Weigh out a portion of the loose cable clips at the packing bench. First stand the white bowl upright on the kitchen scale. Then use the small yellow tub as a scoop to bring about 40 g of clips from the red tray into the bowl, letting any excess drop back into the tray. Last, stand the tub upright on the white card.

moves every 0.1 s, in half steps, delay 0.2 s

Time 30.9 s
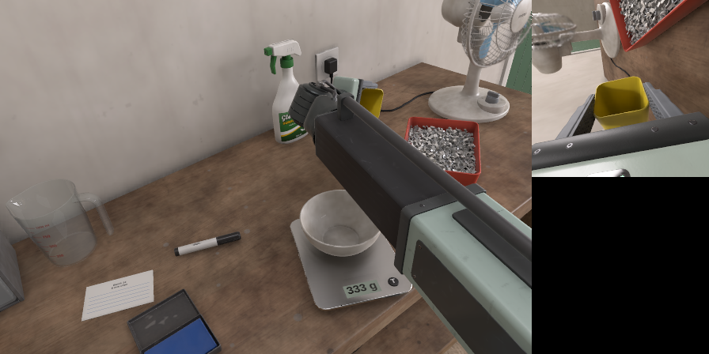C538 R557614456556542571469590471074e530585384

R608512493534526555500
R579524493530522558500
R550530495525518562500
R536532494524516566500
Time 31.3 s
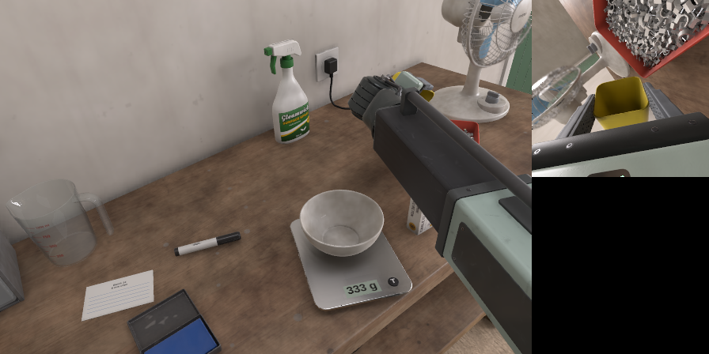C538 R581616455553545572434575502074e552585382

R533526493524516566500
R531518494523518562500
R528510495522518556500
R523504494519516549500
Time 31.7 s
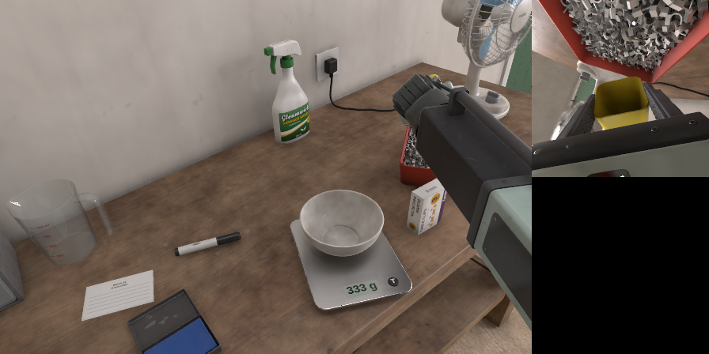C538 R589621454539554575409535523074e566585379

R519504493515512539500
R509524487497508526500
R497544482481502515500
R490546478477500508500
